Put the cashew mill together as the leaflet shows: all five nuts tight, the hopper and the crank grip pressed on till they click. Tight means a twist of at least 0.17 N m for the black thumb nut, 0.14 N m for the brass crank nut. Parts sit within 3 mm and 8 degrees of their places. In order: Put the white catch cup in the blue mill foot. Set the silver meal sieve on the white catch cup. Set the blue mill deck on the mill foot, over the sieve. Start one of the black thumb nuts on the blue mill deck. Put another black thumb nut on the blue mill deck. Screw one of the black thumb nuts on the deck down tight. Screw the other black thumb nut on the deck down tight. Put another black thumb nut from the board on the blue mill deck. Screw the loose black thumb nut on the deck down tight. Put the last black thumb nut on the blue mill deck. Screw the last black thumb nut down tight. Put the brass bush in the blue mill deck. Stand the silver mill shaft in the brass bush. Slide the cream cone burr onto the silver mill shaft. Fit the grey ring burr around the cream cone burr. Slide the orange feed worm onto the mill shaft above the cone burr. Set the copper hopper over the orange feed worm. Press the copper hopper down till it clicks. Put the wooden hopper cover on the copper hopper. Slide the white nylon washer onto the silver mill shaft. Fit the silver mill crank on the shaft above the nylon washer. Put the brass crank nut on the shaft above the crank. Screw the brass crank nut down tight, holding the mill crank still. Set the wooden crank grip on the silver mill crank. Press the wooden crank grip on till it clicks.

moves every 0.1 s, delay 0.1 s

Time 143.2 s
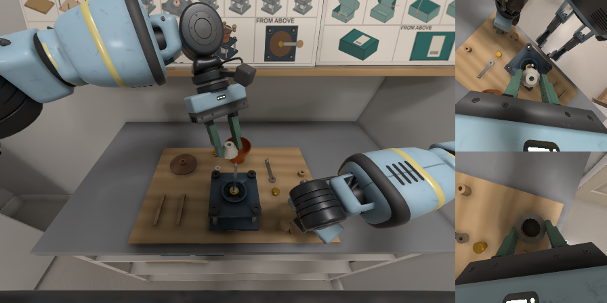C546 R560615293538590523551500414055e612541285 L501564308523590463416500446036e420521293 E500546

L500500500
hold
L501500498
L503500496
L504501495
L503501495
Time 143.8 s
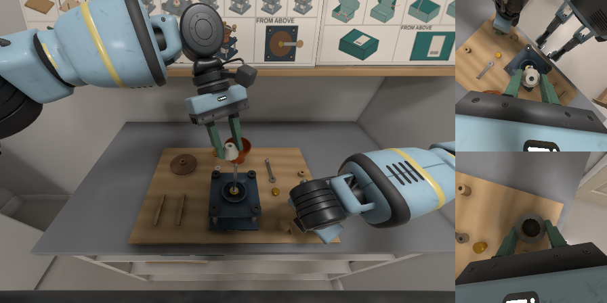C546 R560615293538590523551500414055e612541285 L502564307524590463416500446036e420521293 E500546

L503501496
L503501496
L503501495
L503501495
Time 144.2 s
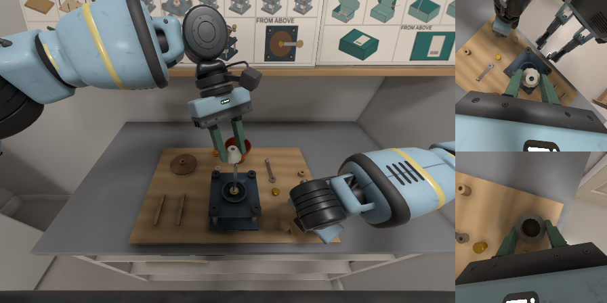C546 R560615293538590523551500414055e612541285 L503564305524590463416500446036e420521293 E500546

L503501495
L504501495
L503502497
L501504499
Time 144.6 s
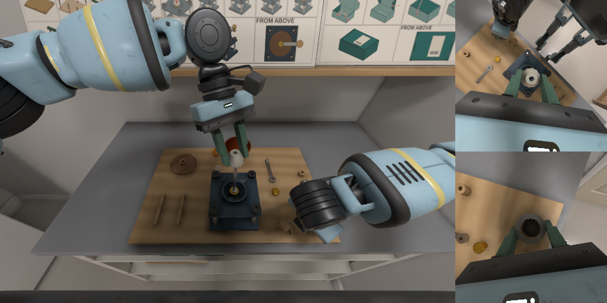C546 R560615293538590523551500414055e612541285 L505565303524590463416500446036e421521294 E500546

L500506500
L500506500
L500505500
L499505500
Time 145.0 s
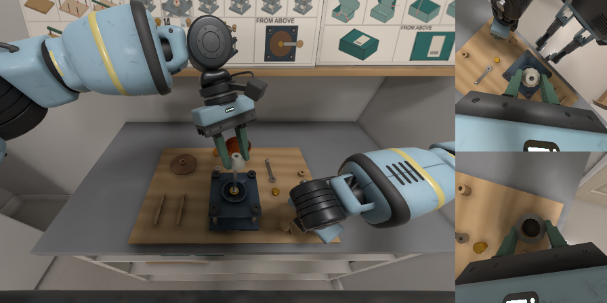C546 R560615293538590523551500414055e612541285 L505567303524590463416500446036e421523294 E500546

L499506500
L500506500
L500506500
L500504500
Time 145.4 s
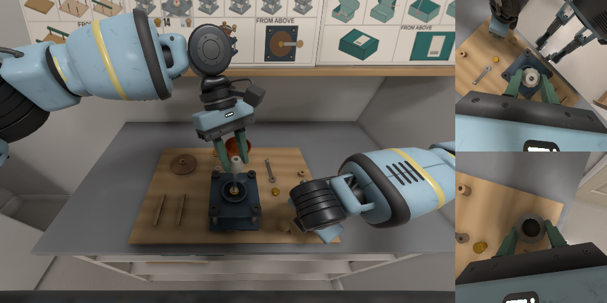C546 R560615293538590523551500414055e612541285 L505569303524590463416500446036e420524294 E500546

hold
hold
L500511500e499502500
L500522500e501507502
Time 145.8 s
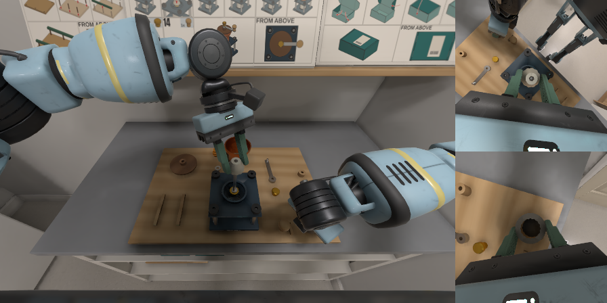C546 R560615293538590523551500414055e612541285 L505570303524590463416500446036e420524294 E500546

L500529500e500514503
L500532500e500515503
L501531500
L500530500
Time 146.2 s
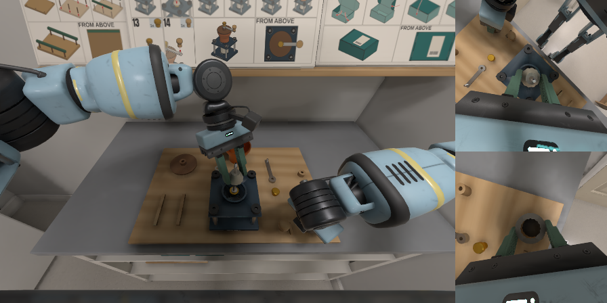C546 R560616293538590523551500414055e612541285 L505584303523590463416500446036e420531295 E500546

L500524500
L500517500500500500510
L500509500
hold
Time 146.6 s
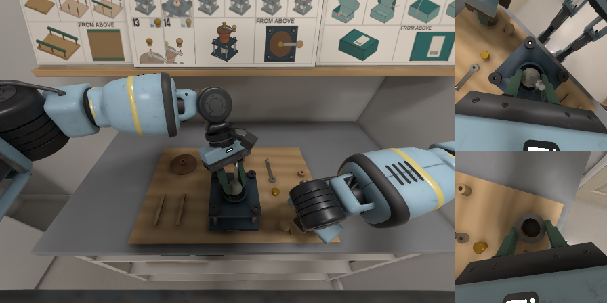C546 R560616293538590523551500414055e612541285 L505593303524590463416500446041e420535296 E500546

hold
L500498500
L497489504
L494479509500501500500
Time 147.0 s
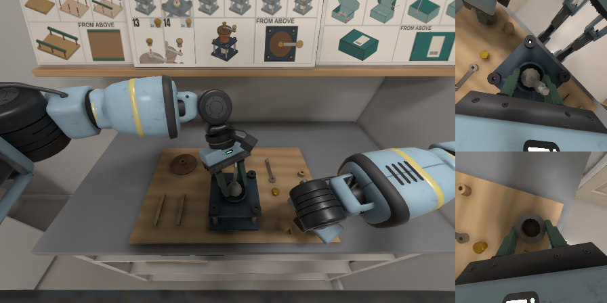C546 R560616293537590523551500414055e612541285 L505593303523590463416499446046e420535296 E500546

L490478513500503500500
R500498500 L486482514500507500494
R498488501500497500500 L481490514500517500500
R494476502500494500500 L477497515500528500500e510499502
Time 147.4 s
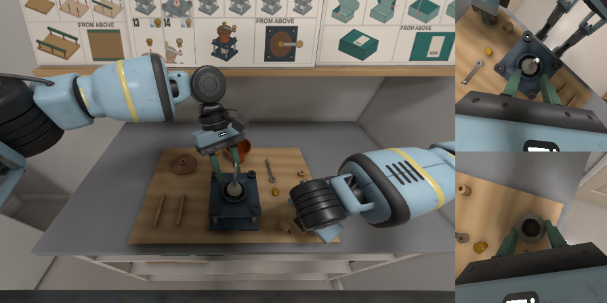C546 R560615293537590523552500414055e612541285 L500584308521590461412500453040e419532295 E500546

R486464504500489500500 L475503516500535500500
R478456506500485500500e487470504 L475506517500539501500
R471452507500484500500e484465505 L476510516500541501500
R467450509500484500500 L477512516501542500500
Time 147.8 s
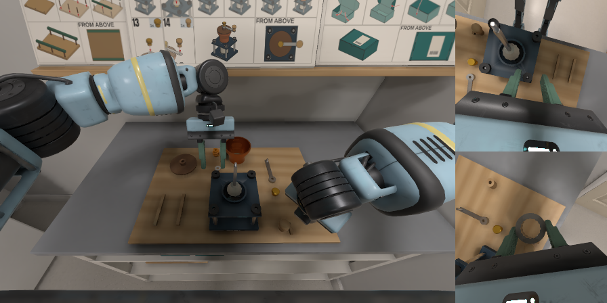C546 R551596295532590530569501427055e608528286 L488587316494589456401500513040e427534297 E500546

R465452510500483500500 L480513517501541500500e517494501
R464455509500483500500 L482516517501541501500e517486500
R462454509500482500500 L484514518501542501500e516488500
R460456510500481500500 L486514519501543500500e509497500
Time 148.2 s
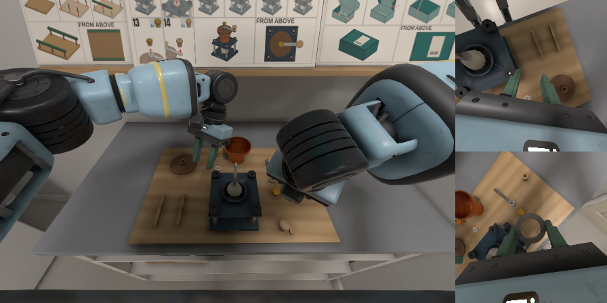C546 R537577298524590537583500445055e601518288 L480591323472590465422500562040e432531297 E500546

R457460510500480500500 L489514519500543500500e505501500
R456465510500480500500 L491515519500543500500e502501500
R456472510500479500500 L494514519501542500500e498500500
R457480509501478501500 L496513519501542500500e495500500
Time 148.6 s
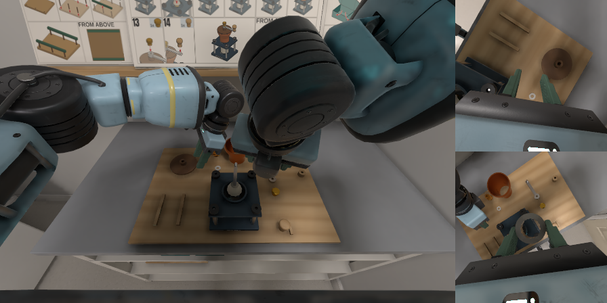C546 R516559303511590542597499476055e586508289 L475598332457590492483500598040e435531297 E500546

R465494506501480501500 L499512520500543500500e494500500
R476507504501483501500 L501510521500543500500
R488526503500490500500 L504511520500543500500
R496538501500496500500 L506509520501543500500
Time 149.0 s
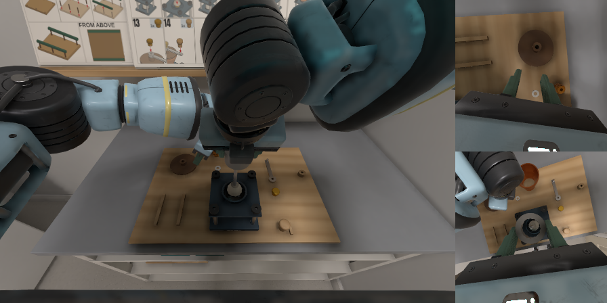C546 R505560305500590544600500499055e581509291 L475603340459590516538501592040e433531297 E500546

R500548500e498522509 L508507520501543500500
R501551499e498524509 L510505520500543500500
R500543499e497522507 L512503520500543500500e489502500
R500529500 L513502520500542499500
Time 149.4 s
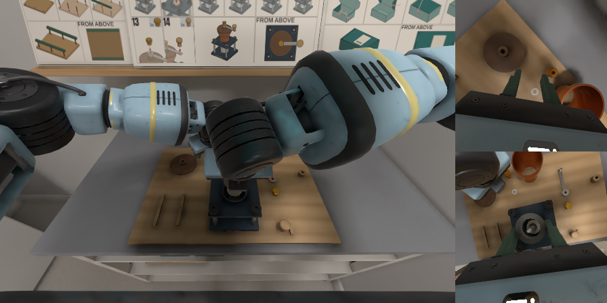C546 R505582305500590544600500501055e579521296 L480606349480590539590501543040e424532296 E500546

R500513500 L514498520501542499500
L513503517500542500500
L513499517500540500500
L512501514500537500500
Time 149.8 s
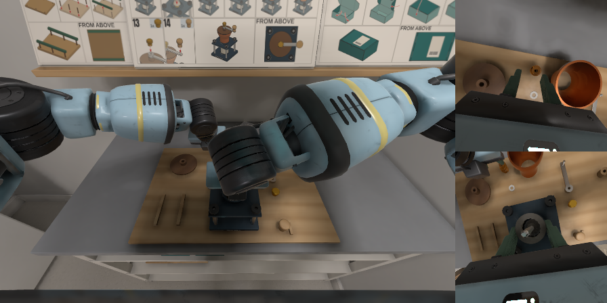C546 R505587305500590544600500501055e579524297 L485606357504590543599500490040e420534296 E500546

L508504508501530499500e492507499
L505504504501521499500
L502502501500511500500
hold
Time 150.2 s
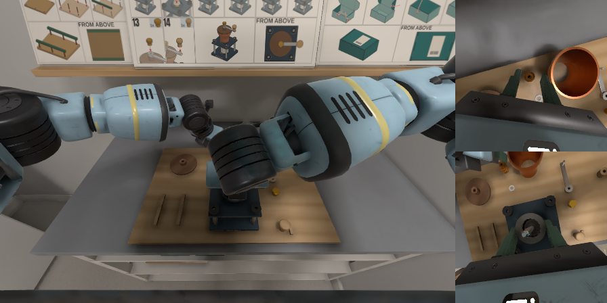C546 R505586305500590544600500501055e579523296 L488607360521590538588500452040e417537295 E500546

hold
R500505499 L499512499
R500510499 L499523498
R500509500 L499525498
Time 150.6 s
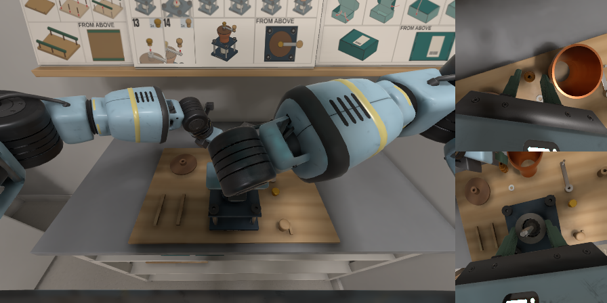C546 R505589305500590544600500501055e579525297 L488612359521590538587500451040e416540295 E500546

R500505500 L500520500500500500460
R500505500 L500511500
R500506499
hold
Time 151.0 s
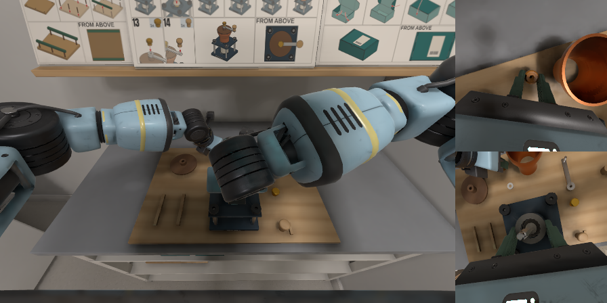C546 R505591305500590544600500501055e578526297 L488618359521590538587500451025e417543296 E500546

R500501500
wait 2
R500501500
R500503500500500500510
hold
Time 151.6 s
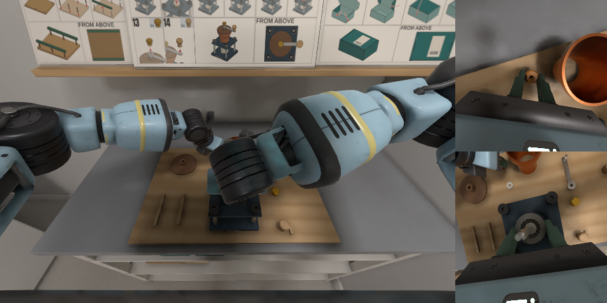C546 R505592305500590544600500501055e578527297 L488618359521590538587500451025e417543296 E500546

hold
hold
R500498499 L500499499
R500490495 L500489496500498500500
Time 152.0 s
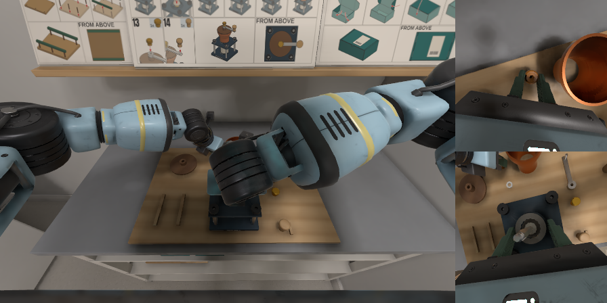C546 R505592305500590544600500501065e578527297 L488618359521590538587500451025e417543296 E500546

R501482491 L499476491500495500500
R507479487 L500463480500492500500e491473496
R515480486500500500540 L502456470500490500500e491465494
R528481488500500500540 L505451465500488500500
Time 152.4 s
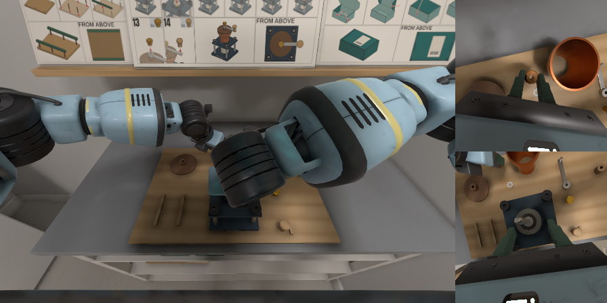C546 R508584300499590544600500501072e582522296 L488603351517590541592500461025e413532294 E500546

R541483492500500500538 L509450464499487500500
R550486502 L512450464499487501500
R554488514 L515450464499487501500
R552491526e560505467 L517451464499485500500e518462492
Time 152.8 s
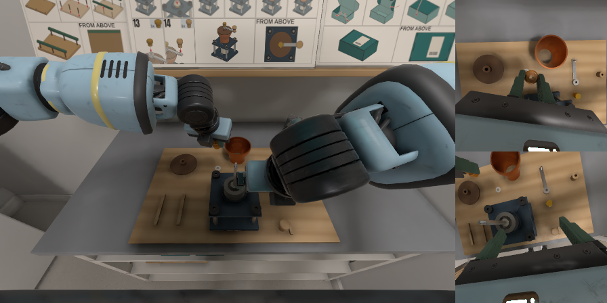C546 R528577301499590545600500501110e605521286 L493581336509590543598500480025e415518291 E500546

R549494534e550509467 L519453463499484500500
R546496539e541511470 L520457460499483501500
R544498543 L520463457499482501500
R542501545 L516476455500483500500
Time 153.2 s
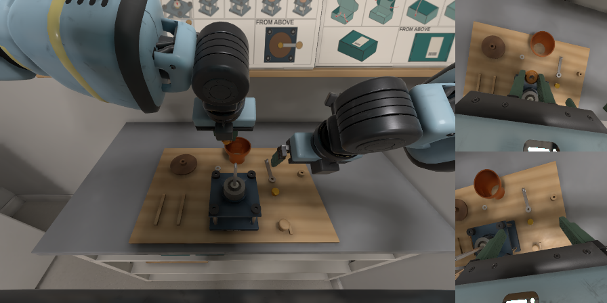C546 R546576315499590544600500501110e620524276 L500565322499590544600500502025e423506288 E500546

R542501545500500500500 L511486456500484500500
R539504540 L505500467499487500500
R534508534 L502508480499490500500
R525512524 L501508491
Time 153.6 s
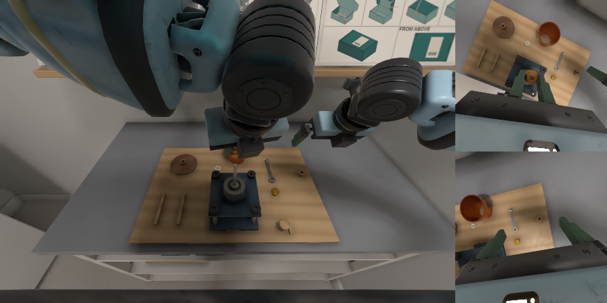C546 R563577334499590544600500502110e628530269 L504561306490590543597500524025e433498285 E500546

R516513513 L500503497
R507508505
R501502501 L500500500
hold
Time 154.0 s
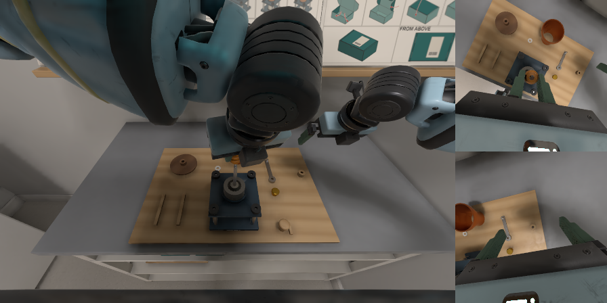C546 R570581339499590544600500502110e630533267 L504562305488590542597500526025e434498285 E500546

hold
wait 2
L500501500
L501503500
L501505500e503499499
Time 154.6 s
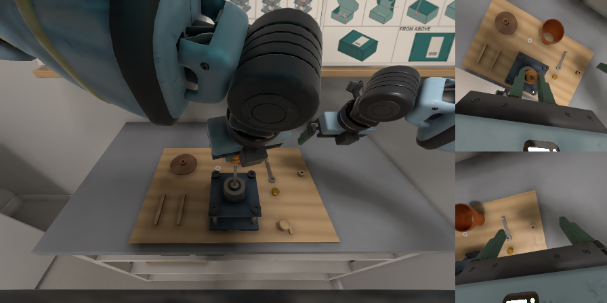C546 R569581339499590544600500501110e630533267 L504563305488590542597500526025e435499286 E500546

L501505500
L500505500
L500505500
L500506500
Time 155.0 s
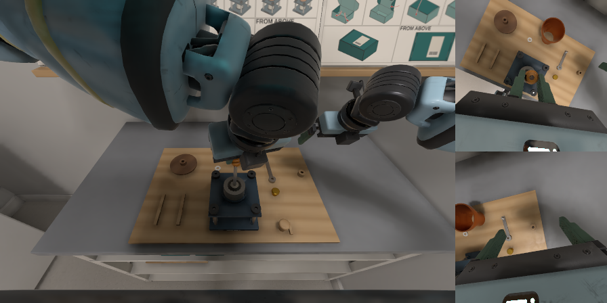C546 R569581339499590544600500501110e630533267 L504564305488590542597500526025e435498285 E500546

L500506500
L500506500
L500506500
L500506500
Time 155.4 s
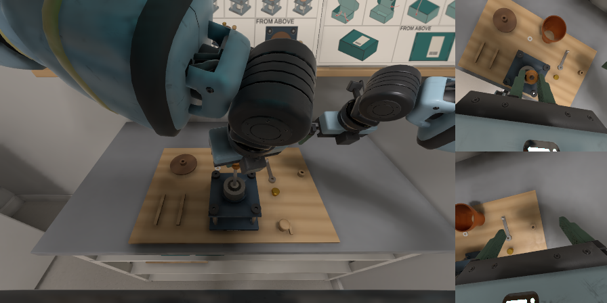C546 R569581339499590544600500501110e630533267 L504567305488590542597500526025e436500286 E500546

L500505500
hold
hold
hold
L500511500
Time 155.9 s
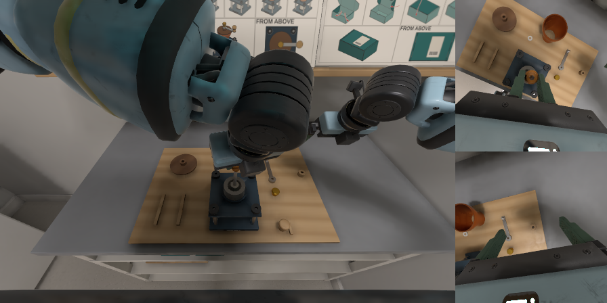C546 R569581339499590544600500501110e630533267 L504569305488590542597500526025e436500287 E500546

L500523500
L500530500
L500531500e507512506
Re499495500 L500526499
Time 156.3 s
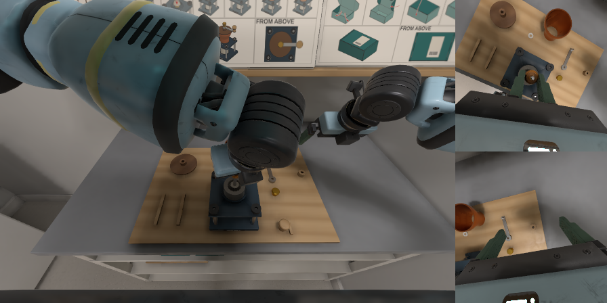C546 R569581338499590544600500501110e630533267 L504577305488590542597500526025e437505289 E500546

L500518499500500500510
L500509500
hold
hold
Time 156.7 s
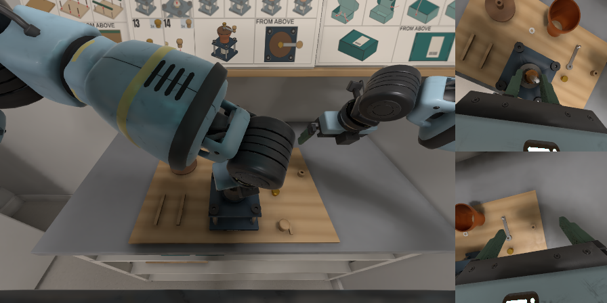C546 R569581339499590544600500501110e630531267 L504585304488590542597500526035e439508291 E500546

R498500501 L500498499
R488502504 L501489495
R475505507 L501479490
R461510511 L498479486500505500500
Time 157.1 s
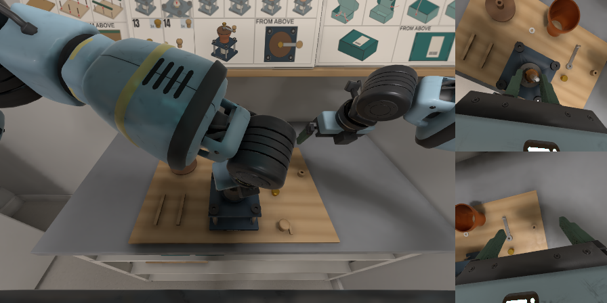C546 R566581340499590544600500502110e627531271 L505582303488590542597500526035e439505289 E500546

R450515515 L492484484500512500503
R443516519 L483493488500517500500
R440513521e449500538 L475502494500520500500
R440512522 L467511508500519500500
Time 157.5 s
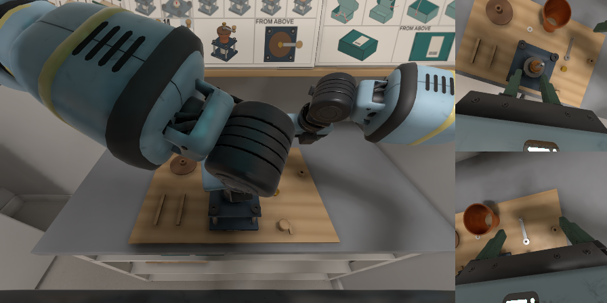C546 R544587346499590544600500501110e608532287 L500577297497590544600500507038e427504288 E500546

R440511521 L462517523500515500500e445518496
R443512520 L462521537500508500500e450519494
R449512518 L463524546
R462513513 L465525551
